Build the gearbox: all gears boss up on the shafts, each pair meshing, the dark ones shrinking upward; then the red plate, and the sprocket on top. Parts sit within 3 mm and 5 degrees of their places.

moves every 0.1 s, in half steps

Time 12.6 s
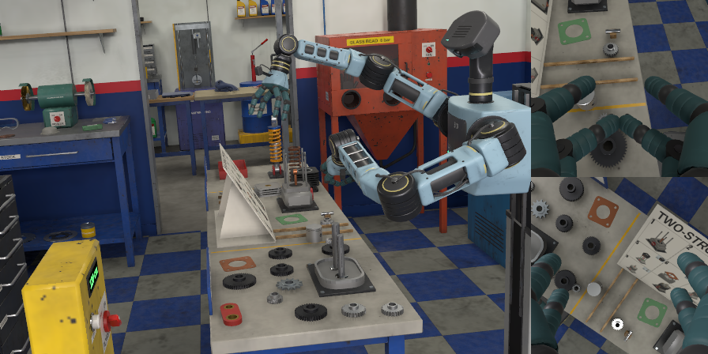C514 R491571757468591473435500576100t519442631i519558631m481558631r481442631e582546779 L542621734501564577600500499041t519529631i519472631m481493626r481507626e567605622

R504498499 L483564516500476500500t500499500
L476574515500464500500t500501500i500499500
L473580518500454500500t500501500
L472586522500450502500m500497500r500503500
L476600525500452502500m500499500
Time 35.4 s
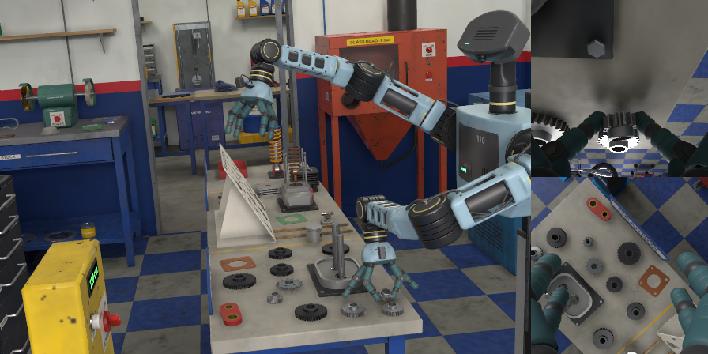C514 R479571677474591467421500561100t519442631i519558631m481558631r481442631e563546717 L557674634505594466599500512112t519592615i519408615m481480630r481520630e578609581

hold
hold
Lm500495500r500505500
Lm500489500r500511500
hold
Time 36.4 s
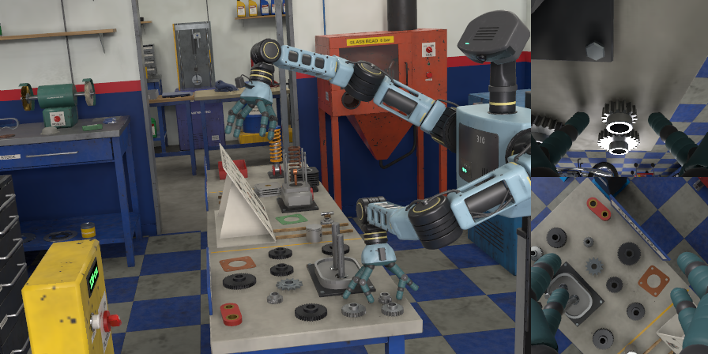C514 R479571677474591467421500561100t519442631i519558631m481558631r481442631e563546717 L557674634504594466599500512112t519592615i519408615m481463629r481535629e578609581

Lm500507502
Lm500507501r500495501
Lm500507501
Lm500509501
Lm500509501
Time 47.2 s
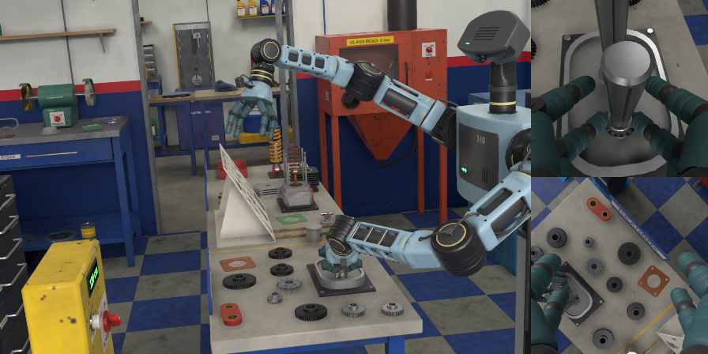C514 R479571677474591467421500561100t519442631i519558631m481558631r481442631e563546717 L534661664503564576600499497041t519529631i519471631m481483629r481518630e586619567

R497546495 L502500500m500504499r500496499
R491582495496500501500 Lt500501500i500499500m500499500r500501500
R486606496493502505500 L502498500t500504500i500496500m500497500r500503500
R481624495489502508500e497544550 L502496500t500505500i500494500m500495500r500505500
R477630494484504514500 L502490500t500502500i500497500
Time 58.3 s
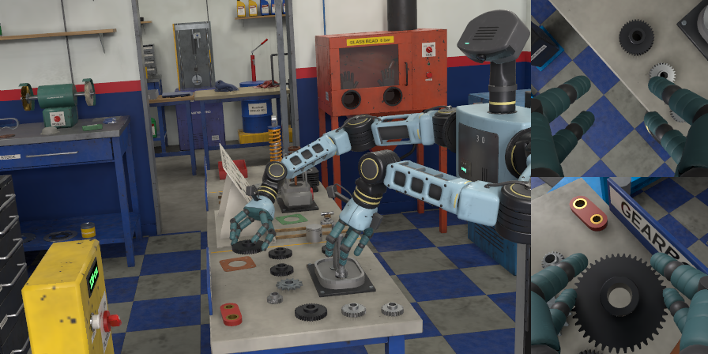C514 R473643674463564433412499548053t519465631i519535631m481549631r481452631e562587738 L529626592466591526560500580049t519532631i519467631m481468631r481532631e604589527

R602404505500434500500
R609416504498432500500
R611430504498430500500
R611442502498428500500e510484514
R609452502500428500500
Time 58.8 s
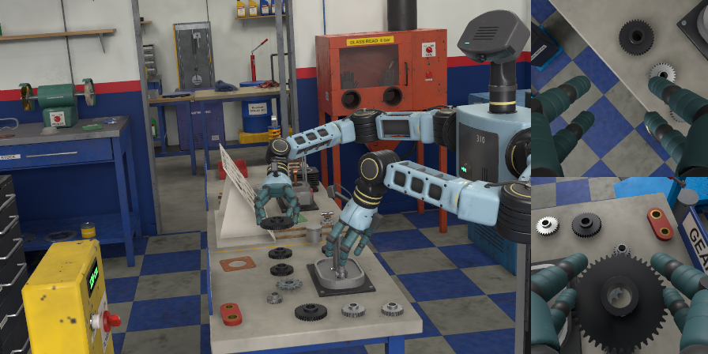C514 R495628674497564423400499504053t519465631i519535631m481549631r481452631e567583746 L529626592466591526560500580049t519532631i519467631m481468631r481532631e604589527

R609460502500428500500
R611470502500430500500
R611478502500430498500
R613488503500430498500
R609498502500434498500e496498497
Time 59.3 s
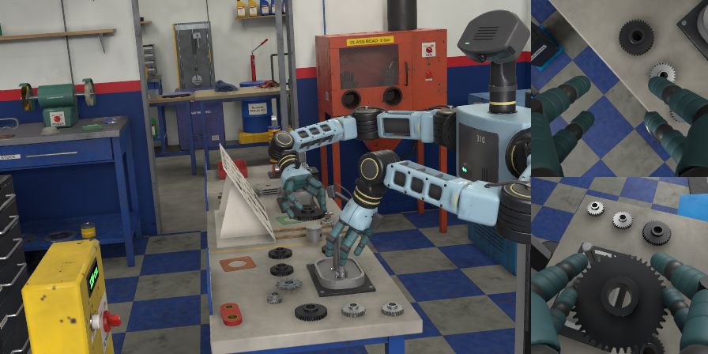C514 R518624675532565431410499457053t519465631i519535631m481549631r481452631e569582747 L529626592466591526560500580049t519532631i519467631m481468631r481532631e604589527

R603508501500442500500
R589514501500454500500
R571516500500468498500
R551514500
R530508500500490498500
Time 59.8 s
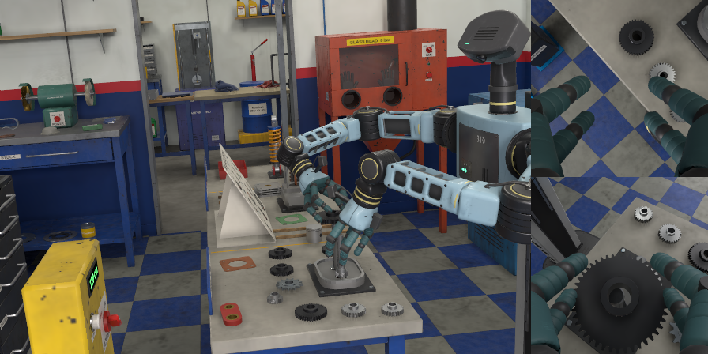C514 R533628675549565441423500436053t519465631i519535631m481549631r481452631e570582749 L529626592466591526560500580049t519532631i519467631m481468631r481532631e604589527

hold
hold
hold
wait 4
R504508499500502502500
R506518499
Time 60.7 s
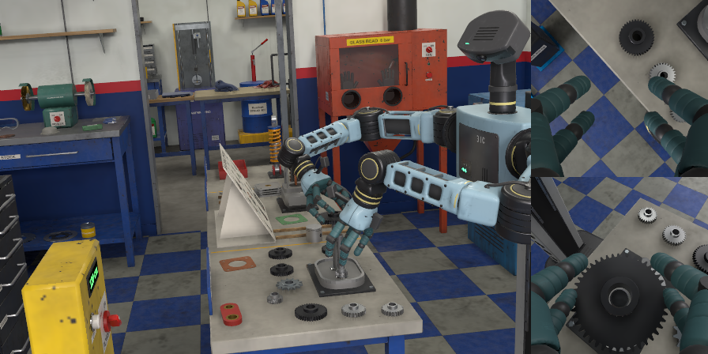C514 R534628675550564442424500435053t519465631i519535631m481549631r481452631e570583749 L529626592466591526560500580049t519532631i519467631m481468631r481532631e604589527

R506530499
R504536499
R502550498
R502566500
R502582500e486520484
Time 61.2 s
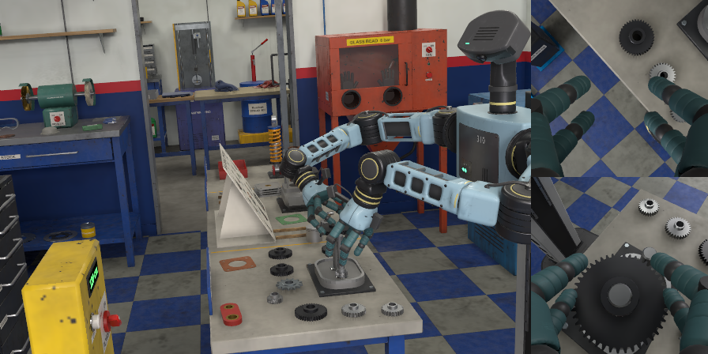C514 R534636675549564441424500436053t519465631i519535631m481549631r481452631e570586749 L529626592466591526560500580049t519532631i519467631m481468631r481532631e604589527

R502594500
R502598500
R502596500
R502580500
R504560501
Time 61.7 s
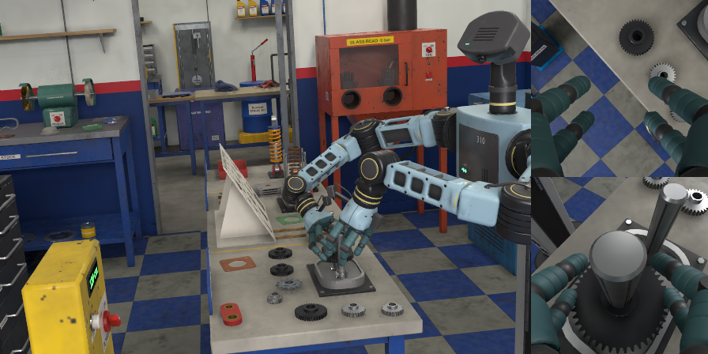C514 R534657675550564441424500435053t519465631i519535631m481549631r481451631e568592745 L529626592466591526560500580049t519532631i519467631m481468631r481532631e604589527

R504536501
hold
hold
hold
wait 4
Rm500482501r500518501
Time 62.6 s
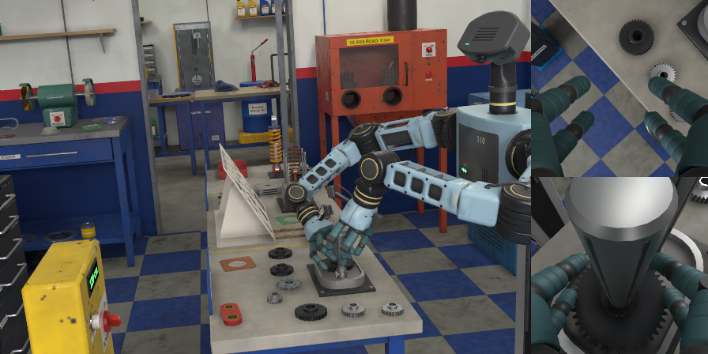C514 R534662675549564441424500436053t519465631i519535631m481549631r481451631e567594744 L529626592466591526560500580049t519532631i519467631m481468631r481532631e604589527

Rm500509499r500491499
Rm500510499r500490499
Rm500511498r500489498
Rm500505499r500494499
R502500500m500499500
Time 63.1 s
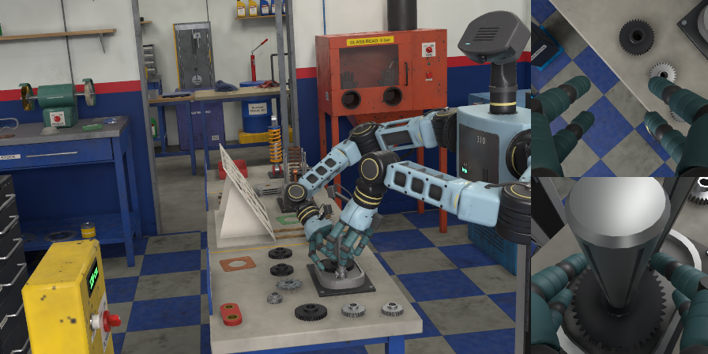C514 R534662675549565441424500436053t519465631i519535631m481559630r481445631e567594744 L529626592466591526560500580049t519532631i519467631m481468631r481532631e604589527

Rm500496501
Rr500495500
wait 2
R504476501t500482500i500519500m500498500r500503499 L490508515
R504450501t500478500i500522500m500501500r500499499 L475516531502500502500
R502414500 L455528556505500507500
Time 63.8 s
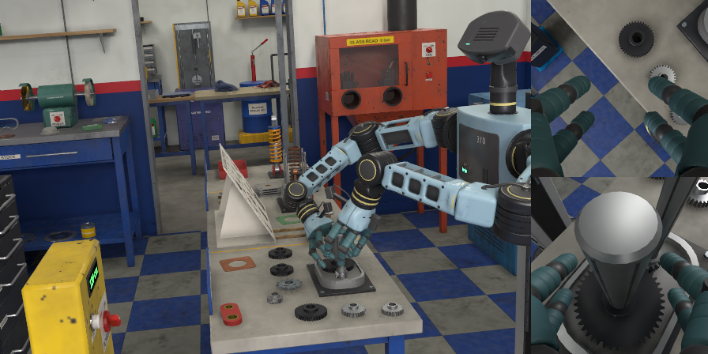C514 R534659675549565442424500436080t519451632i519547632m481555631r481446631e568593745 L528627594466591526560500580049t519532631i519467631m481468631r481532631e602590529

R502388500r500497500e509458520 L438534574508500511500
R502370500r500498500e511450520 L428538588512500516500
R502364500e511454518 L423538594513500518500
R504372503498502498500e510456516 L421536597515498520500
R505386509498506498500e513464518 L421534597517498523500
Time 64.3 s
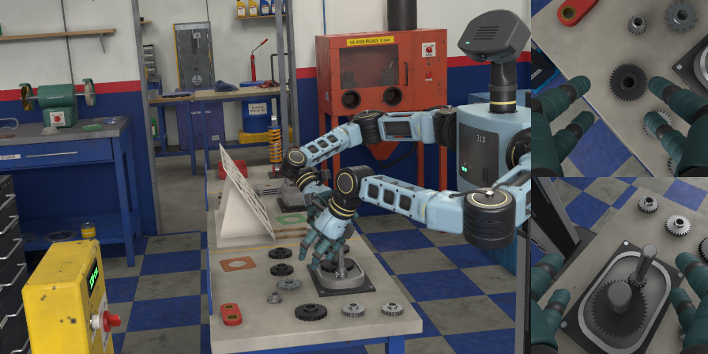C514 R534635675548565441423499436096t519444631i519556631m481556631r481444631e571584749 L513635611459585532560499580049t519532631i519467631m481468631r481532631e591595540

R505412523498516498500e530474531 L421536597517498525500
R506440541500530500500 L421538597517500525500
R509464564500544500500 L421542597517500525500
R510480580500554500500 L425548596517500525500
R511492591498560500500 L430558589517498525500
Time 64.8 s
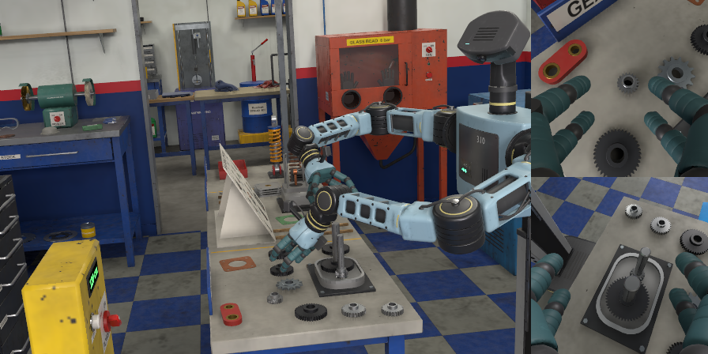C514 R535622684534565432411500454097t519444631i519556631m481556631r481444631e583581759 L496643631447574541560499580049t519532631i519467631m481468631r481532631e582602556

R510502595498564500500 L438568578515498522500
R510514595498564500500 L454566554511498518500
R510522593500564498500 L471558532
R510534595500566498500 L488540514505500509500
R510542595500564500500
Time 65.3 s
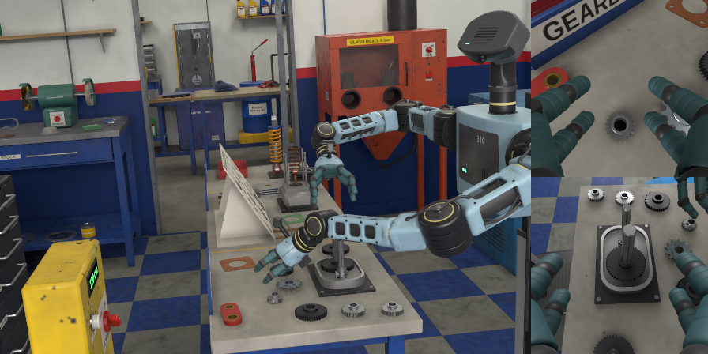C514 R535625703501564423400500498097t519444631i519556631m481556631r481444631e608582769 L487655642439565545560500580049t519532631i519467631m481468631r481532631e580609569

R510554595500558500500 L500508500502500502500
R509560590500550500500
R507560576500536500500
R506550557502522500500
R505532533502512500500 L502498498
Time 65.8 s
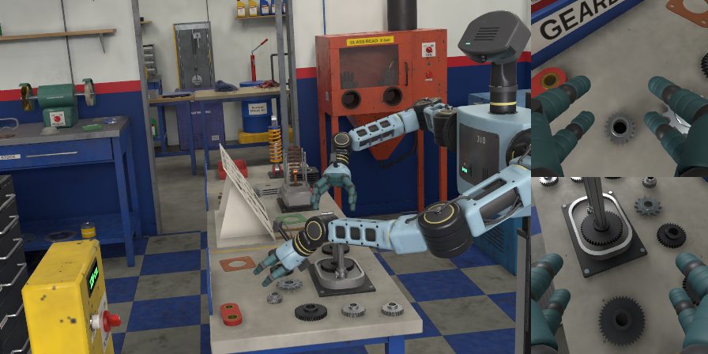C514 R536637721476563426405500530097t519444631i519556631m481556631r481444631e623582770 L486656642439565546560500580049t519532631i519467631m481468631r481532631e580610570

R504516515
hold
hold
hold
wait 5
L507514497
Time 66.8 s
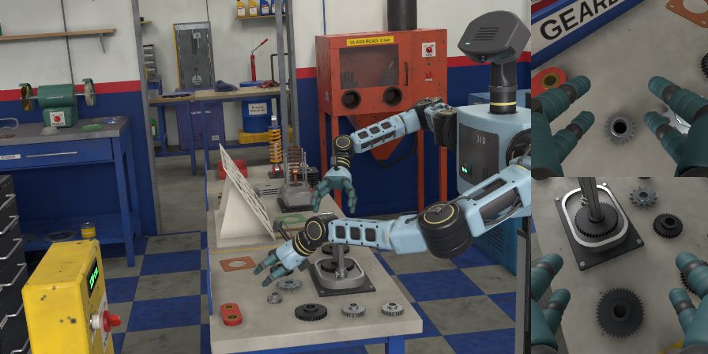C514 R536639723475564427405500533097t519444631i519556631m481556631r481444631e623581770 L486656642439564546560500580049t519532631i519467631m481468631r481532631e580610570

L509530497
L509544497
L506550499
L504546499
L502538498
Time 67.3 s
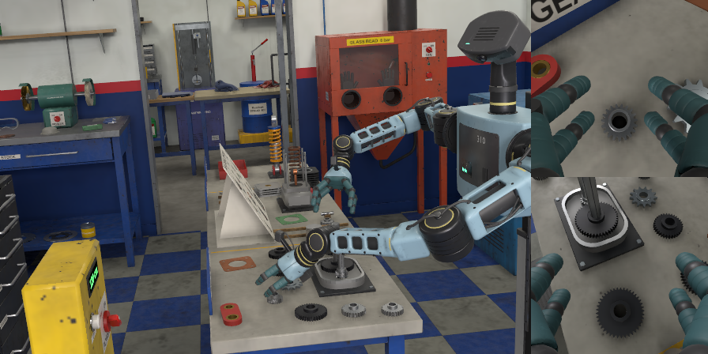C514 R536639723475564427405500533097t519444631i519556631m481556631r481444631e623581770 L487664642439564546560500580049t519532631i519467631m481468631r481532631e581613572

L503526496
hold
hold
hold
hold
Lm500508500r500492500
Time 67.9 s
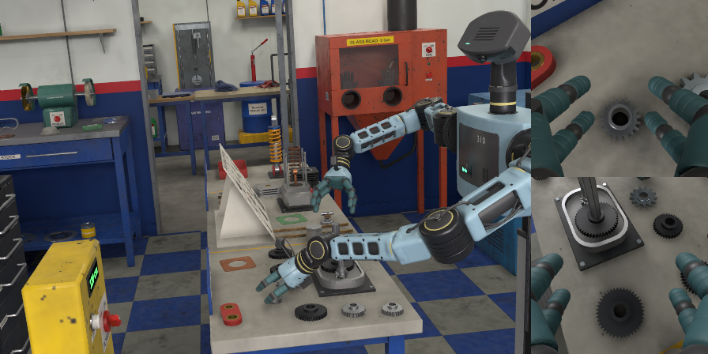C514 R536639723475564427405500533097t519444631i519556631m481556631r481444631e623581770 L487668642439564546560500580049t519532631i519467631m481468631r481532631e581614573

Lm500508502r500492502
Lm500517496r500483496
Lm500517496r500483496
Lm500516495r500483495
Lm500516494r500484494
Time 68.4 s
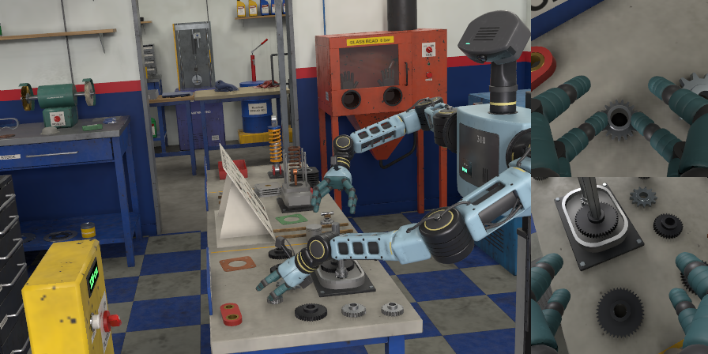C514 R536639723475564427405500533097t519444631i519556631m481556631r481444631e623581770 L487667642439564546560500580049t519532631i519467631m481482629r481518629e581614573

Lm500516494r500484494
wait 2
L502484498
L504464501
L506432501500502502500
R502498498 L514406502500504502500
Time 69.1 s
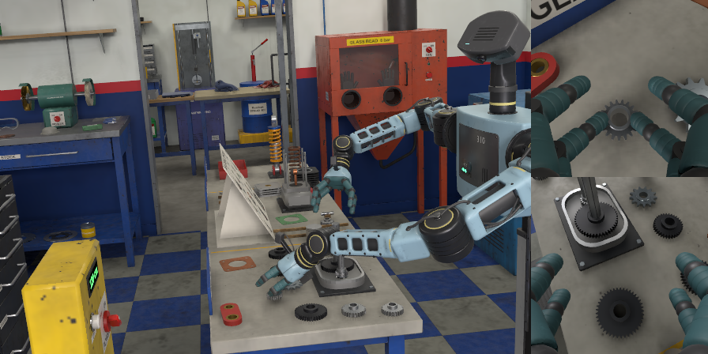C514 R536639723475564427405500533097t519444631i519556631m481556631r481444631e623581770 L487663642439565546560500580049t519532631i519467631m481483629r481518629e581612571

L525386508500510500500
L536376514502518500500
L552374520502526500500
L565380526500532500500
L580390532500536500500
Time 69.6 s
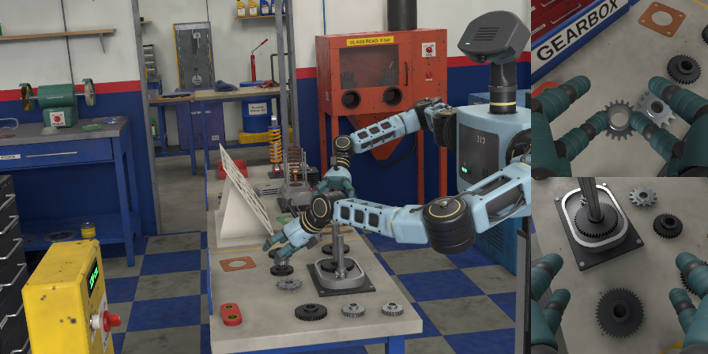C514 R536639723475564427405500533097t519444631i519556631m481556631r481444631e623581770 L495640645445564553569500572049t519532631i519467631m481483629r481518629e580604562

L591402538500542500500
L601418541500546500500
L605432544500548500500
L609452545500550498500
L608470547500550498500
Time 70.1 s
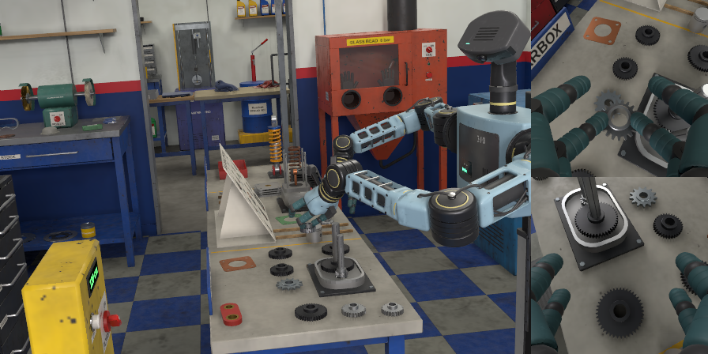C514 R536639723475564427405500533097t519444631i519556631m481556631r481444631e623581770 L514624654462564567587501549049t519532631i519467631m481483629r481518629e581599556

L603490544500546498500
L595506541502540500500
L578516532502530500500
L559522523502520500500
L536516514
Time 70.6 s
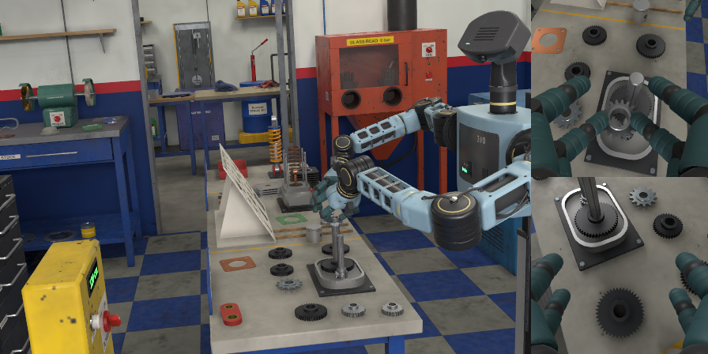C514 R536639723475564427405500533097t519444631i519556631m481556631r481444631e623581770 L532625662480564574597500525049t519532631i519467631m481483629r481518629e582601556

hold
hold
hold
hold
hold
L502510498500498500500
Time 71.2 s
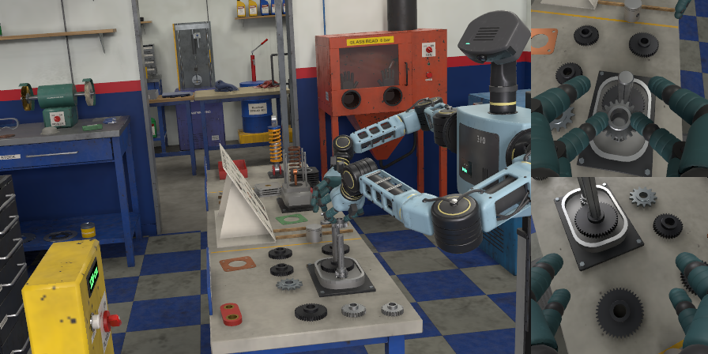C514 R536639723475564427405500533097t519444631i519556631m481556631r481444631e623581770 L534626663482564575597500523049t519532631i519467631m481483629r481518629e582602556

L502522500500496500500
L504536501
L504544499
L502546498500498500500
L502548498
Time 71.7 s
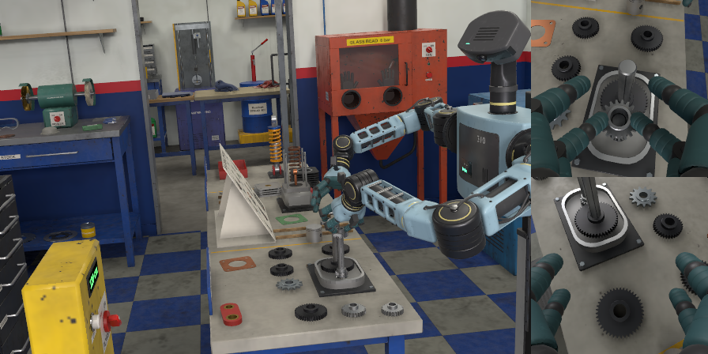C514 R536639723475564427405500533097t519444631i519556631m481556631r481444631e623581770 L534634663481564574597500525049t519532631i519467631m481483629r481518629e583605556

L502560498
L502576498
L502586498
L503588496
L504576499
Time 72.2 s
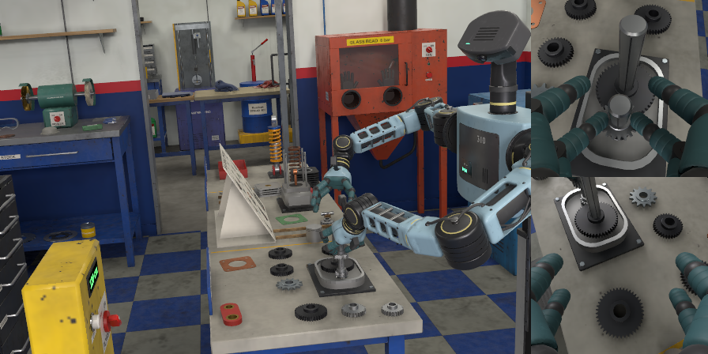C514 R536639723475564427405500533097t519444631i519556631m481556631r481444631e623581770 L534650663481564574597500525049t519532631i519467631m481483629r481518629e585611557

L502558498
L504536499
hold
hold
hold
hold
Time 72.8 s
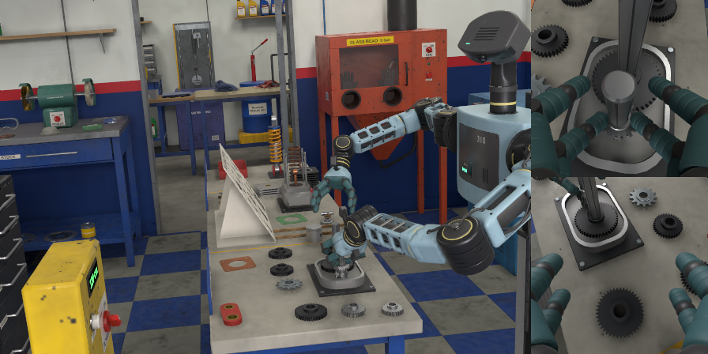C514 R536639723475564427405500533097t519444631i519556631m481556631r481444631e623581770 L534656663480564574597500525049t519532631i519467631m481483629r481517629e587614558

R502518498t500502500i500496501m500495501r500504501 L502500498m500508497r500492497
R502540500500498500500t500507501i500489502m500488502r500512502 Lm500501500r500501500
R502570500t500503501i500495501m500494501r500505501 Lt500502500i500498500m500498500r500502500
R500590502t500500499i500502499m500502499r500498499 Lt500505500i500495500m500496500r500504500
R500588502t500498499 L502498498t500511500i500489500m500482501r500517501
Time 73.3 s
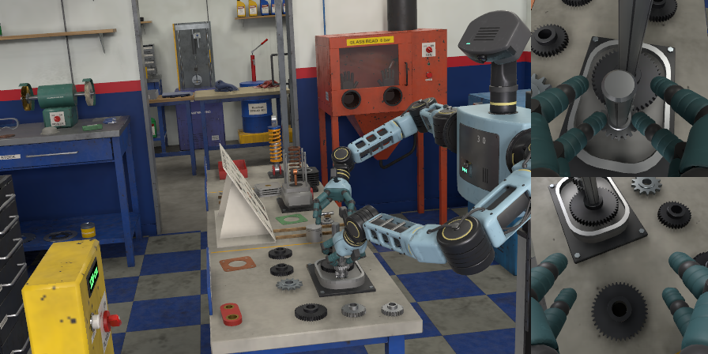C514 R536650723476563427405500532089t519447631i519552632m481551631r481448632e619582770 L534656663480564574597500525055t519535631i519465631m481479629r481521630e587614558

R502572500502500500500m500505499 L502490498t500521500i500479500m500464500r500536500
R504544499t500499500 L502472498t500526501i500472501m500457500r500542500
Rm500501500 L502446498t500519500i500479500m500470500r500530500
L502414498i500489499m500485500r500515500
L502386498m500496500
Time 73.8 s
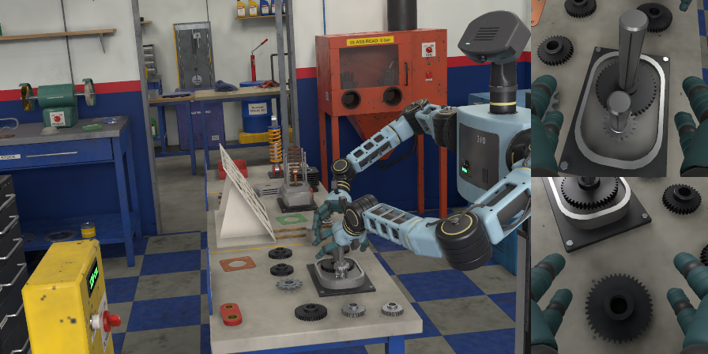C514 R536658723476564427405500532093t519446631i519555631m481554631r481446631e615583770 L534647663480564574597500526109t519563632i519437632m481437631r481563631e586612557

L502370500r500501500
L502370498
L506394489498494500500
L510422473496486497500
L516448450492474497500
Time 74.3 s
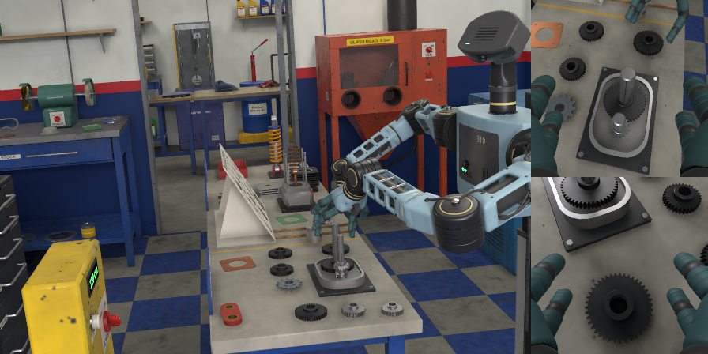C514 R536658723476564427405500532093t519446631i519555631m481554631r481446631e615583770 L534625661477565572595500530110t519563631i519437631m481437631r481563631e583602555

R502498498 L521466426487462494500
L526476405483450491500
L531482389481442489500
L530486379481436489500
L531488373482434487500
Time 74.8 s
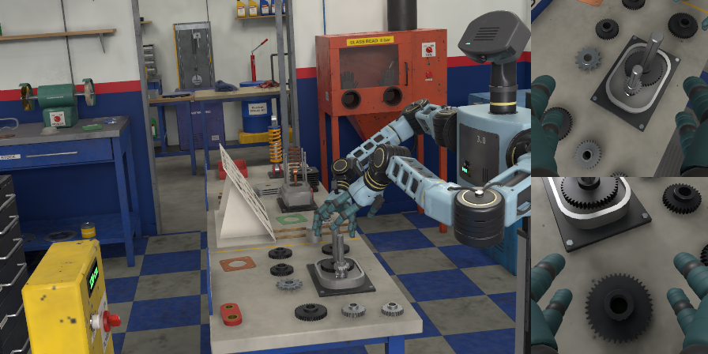C514 R536658723476564427405500532093t519446631i519555631m481554631r481446631e615583770 L539621640459574552578500562110t519563631i519437631m481437631r481563631e588595543

L531490371482434483500
L531492371483434481500e542462450
L531496371485434480500e543464454
L531498371487434478500e544472460
Re502506500 L529498371489434478500e548478461
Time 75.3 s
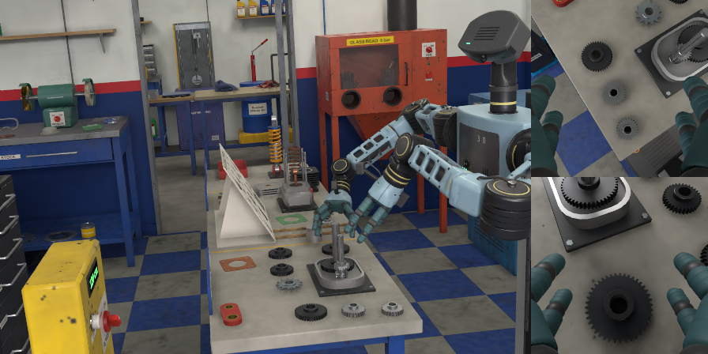C514 R536658723476564427405500532093t519446631i519555631m481554631r481446631e615583770 L545620614451584524542499591110t519563631i519437631m481437631r481563631e598588532

L529500371489434476500
L529500371491434476500
L529500371494434475500
L529502371498434475500
L529502371500434474500
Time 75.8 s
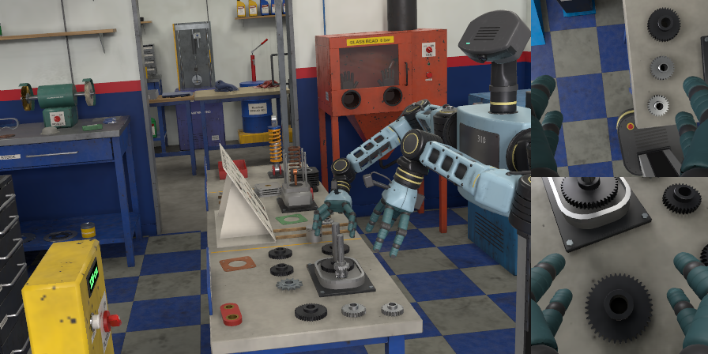C514 R536658723476564427405500532093t519446631i519555631m481554631r481446631e615584770 L550620588460592500498499600110t519563631i519437631m481437631r481563631e609585524

L528504371502434474500
L528504369504434474500
L528504367506434477500
L530506365508434477500
L531508363509434477500
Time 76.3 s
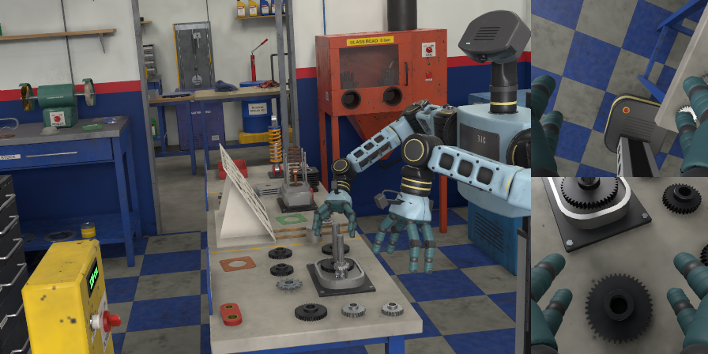C514 R536658723476564427405500532093t519446631i519555631m481554631r481446631e615584770 L555621564477597490458499591110t519563631i519437631m481437631r481563631e623583519

L531508361511434479500
L532510357513434480500
L532510355515436482500
L532512353514442486500
L532514353514446488500
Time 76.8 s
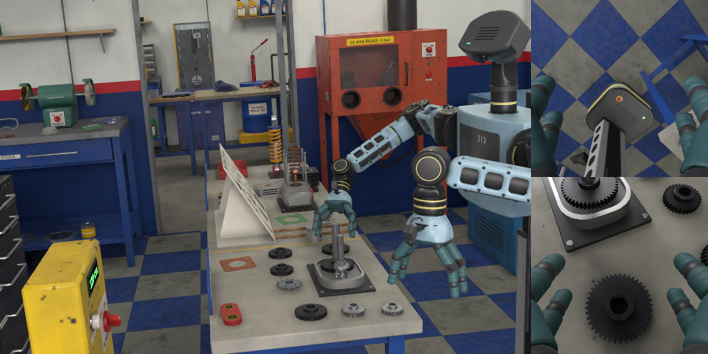C514 R536658723476564427405500532093t519446631i519555631m481554631r481446631e615584770 L562623533495600495420499560110t519563631i519437631m481437631r481563631e637582517

L531514359511454492500
L530514369509462493500
L527512391507476495500
L521510416
L514506447
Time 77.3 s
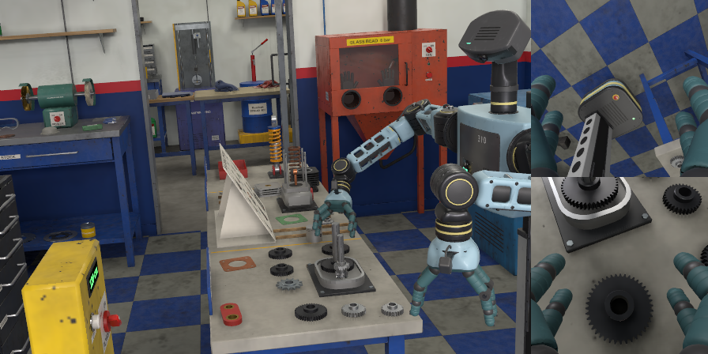C514 R536658723475564427405500532093t519446631i519555631m481554631r481446631e615584770 L567626510500600501409500542110t519563631i519437631m481437631r481563631e643581516

L508502475498498500500
L503500490
hold
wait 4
R502500502 L502500502
hold
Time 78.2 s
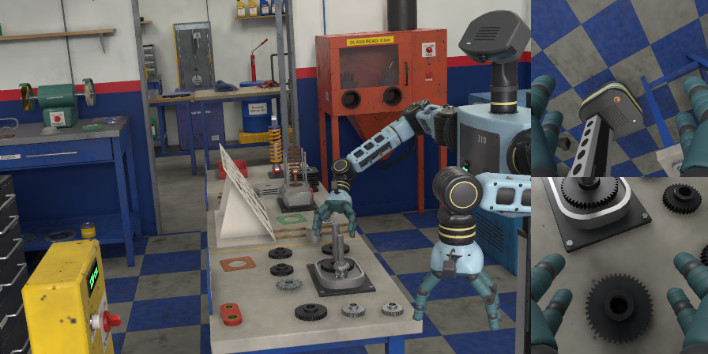C514 R536658723476564427405500532093t519446631i519555631m481554631r481446631e615584770 L568626508500600500409500542110t519563631i519437631m481437631r481563631e643581516

hold
hold
R502514502
R503532505
R503546505
R504552503
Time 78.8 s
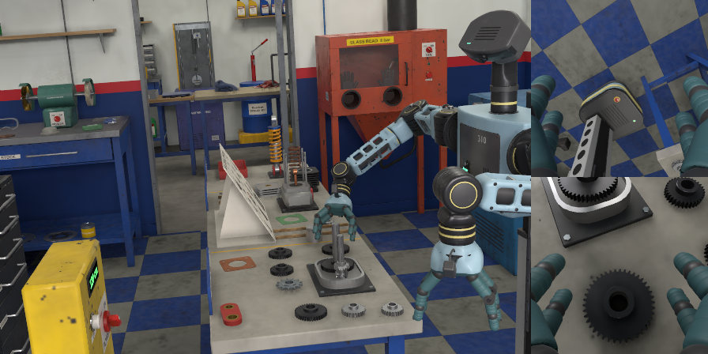C514 R536662723476564427405500532093t519446631i519555631m481554631r481446631e613584770 L568626508500600500409500542110t519563631i519437631m481437631r481563631e643581516

R504548503
R502540502
R502526500
hold
hold
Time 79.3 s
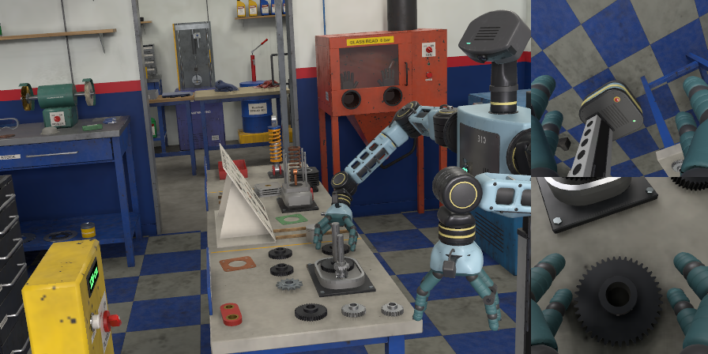C514 R536669724475564427405500532093t519446631i519555631m481554631r481446631e608585769 L568626508500600500409500542110t519563631i519437631m481437631r481563631e643581516

hold
hold
Rt500512500i500488500m500488500r500513500
Rm500487500
Rt500512500i500488500m500487500r500513500
Rt500512500i500488500m500488500r500507500
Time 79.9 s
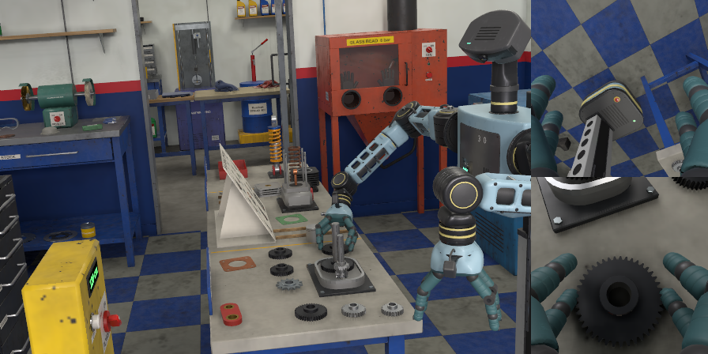C514 R536669724476564427405500532071t519457631i519544631m481546631r481453631e608585769 L568626508500600500409500542110t519563631i519437631m481437631r481563631e643581516

Rt500512500i500488500m500500501r500500501
Rt500502500i500496500m500495501r500506501
Rt500507499i500485498m500479499r500523499 L502498502
R502502500t500518495i500469491m500461492r500540493
Rt500527491i500459484m500448484r500553485
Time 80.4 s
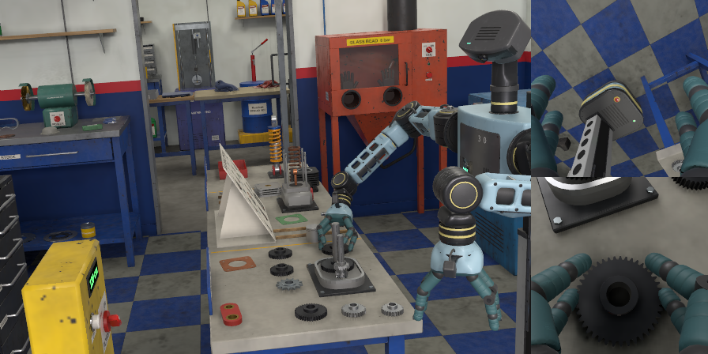C514 R536669724475564427405500532035t519473630i519524629m481545631r481454631e608585769 L568626508500600500409500542110t519563631i519437631m481437631r481563631e643581516

Rt500520493i500470487
Rt500504499i500492497m500455488r500546489
Rt500481507i500530511m500484500r500518500
Rm500482499r500521499
Rm500479499r500524499
